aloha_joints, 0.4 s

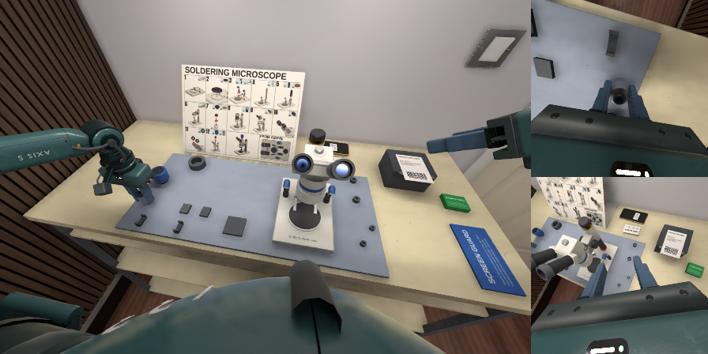R joints 109 81 -83 135 -89 65 -152, 413 -226 1156, 61 36 -71, 51 -86 0, 48. L joints 87 77 -105 101 -94 73 24, 407 423 883, 0 0 -100, 1 100 0, 29. Torso joints 416. Base. Head 10 46. Camera 109 14 1345, 68 12 -72, 17 -99 0
[1.517, 1.336, -1.825, 1.763, -1.645, 1.277, 0.427, 0.26, 1.900, 1.411, -1.451, 2.349, -1.559, 1.135, -2.661, 0.43, 0.416, 0.000, 0.000, 0.000, 0.173, 0.802]

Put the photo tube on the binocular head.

[1.542, 1.351, -1.804, 1.783, -1.635, 1.321, 0.429, 0.00, 1.900, 1.412, -1.451, 2.350, -1.559, 1.135, -2.661, 0.43, 0.416, 0.000, 0.000, 0.000, 0.171, 0.801]
